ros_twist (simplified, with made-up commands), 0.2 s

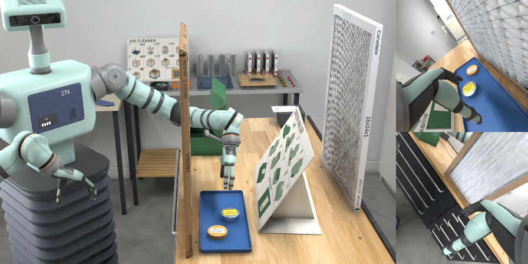R 341 -123 1120, 0 0 -100, 53 85 0, 80, tips 13 -7 104, 18 85 105, 3 86 106. L 495 333 1053, -3 -18 -98, -80 60 -8, 80, tips 12 7 104, 18 -86 105, 3 -86 105. Base. Camera 1443 -715 1821, -66 65 -39, 71 71 -2

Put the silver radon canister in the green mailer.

right_twist: {linear: {x: 0.001, y: -0.002, z: 0.000}, angular: {x: 0.00, y: 0.00, z: 0.00}}
right_gripper: {position: 0.080}
right_thumb: {thumb_x: 0.000, thumb_y: 0.000, thumb_z: 0.000}
right_index: {index_x: 0.000, index_y: 0.000, index_z: 0.000}
right_middle: {middle_x: 0.000, middle_y: 0.000, middle_z: 0.000}
left_twist: {linear: {x: 0.183, y: -0.113, z: -0.046}, angular: {x: -0.25, y: 0.14, z: 0.10}}
left_gripper: {position: 0.080}
left_thumb: {thumb_x: 0.000, thumb_y: 0.000, thumb_z: 0.000}
left_index: {index_x: 0.000, index_y: 0.000, index_z: 0.000}
left_middle: {middle_x: 0.000, middle_y: 0.000, middle_z: 0.000}
cmd_vel: {linear: {x: 0.000, y: 0.000}, angular: {z: 0.00}}
